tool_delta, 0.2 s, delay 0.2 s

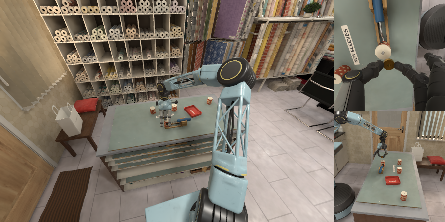R -15 695 754, 0 100 -4, 6 -4 -100, 24, tips 0 -25 175, 30 95 176, 0 22 177, -30 95 177. Base. Camera 1692, 0 64 76, 100 0 0

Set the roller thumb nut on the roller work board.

R452541545500500495485t500510496i500500500m500486495r500500500 B500500500
